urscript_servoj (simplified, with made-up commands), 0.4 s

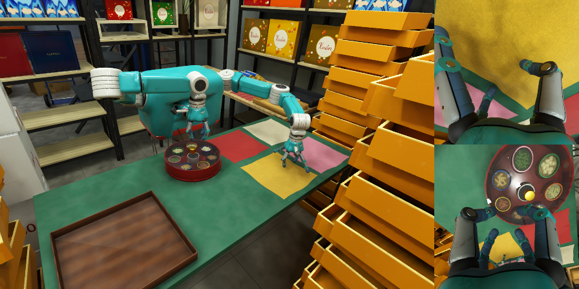R joints 113 56 -82 112 -65 86 151, 397 -131 190, 0 0 -100, -30 95 0, 48, tips 0 -30 123, 31 0 124, 0 31 123, -31 0 123. L joints 81 44 -70 65 -93 87 -54, 595 254 21, 0 1 -100, -1 -100 -1, 60, tips 0 37 123, 96 0 108, 0 -36 123, -95 0 110. Torso joints 321. Base. Camera 1097 -560 648, -68 52 -52, 59 81 4
right: servoj([1.9762, 0.9734, -1.4351, 1.9461, -1.1386, 1.4925, 2.6286])
right: rq_move(159)
right: set_thumb([0.000, -0.030, 0.123])
right: set_index([0.031, 0.000, 0.124])
right: set_middle([0.000, 0.031, 0.123])
right: set_ring([-0.031, 0.000, 0.123])
left: servoj([1.4211, 0.7761, -1.2201, 1.1361, -1.6243, 1.5258, -0.9363])
left: rq_move(134)
left: set_thumb([0.000, 0.037, 0.123])
left: set_index([0.096, 0.000, 0.108])
left: set_middle([0.000, -0.036, 0.123])
left: set_ring([-0.095, 0.000, 0.110])
set_torso([0.321])
set_base([0.000, 0.000, 0.0000])

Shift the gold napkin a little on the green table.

right: servoj([1.9757, 0.9724, -1.4355, 1.9442, -1.1388, 1.4927, 2.6275])
right: rq_move(158)
right: set_thumb([0.000, -0.031, 0.123])
left: servoj([1.4056, 0.7644, -1.2264, 1.1225, -1.6329, 1.5063, -0.9427])
left: set_index([0.097, 0.000, 0.109])
left: set_ring([-0.097, 0.000, 0.108])
set_base([0.000, 0.000, -0.0001])
